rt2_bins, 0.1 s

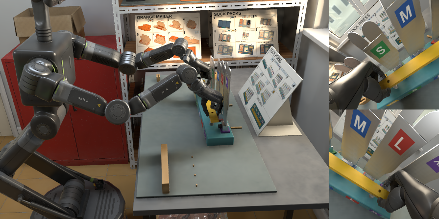R 713 -155 114, 4 0 -100, 100 1 4, 15, tips 15 25 124, 16 67 125, 6 45 62, -11 43 56, -22 42 51. L 707 149 111, 3 0 -100, -100 -2 -3, 15, tips 15 -26 124, 16 -67 125, 7 -44 64, -10 -43 56, -22 -42 51. Base. Camera 514 -1359 807, 0 88 -48, 100 -2 -4

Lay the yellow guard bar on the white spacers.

0 128 128 128 128 128 128 254 128 128 128 128 128 128 128 128 128 128 128 128 128 128 128 128 128 128 128 128 128 255 128 128 128 128 128 128 128 128 128 128 128 128 128 128 128 128 128 128
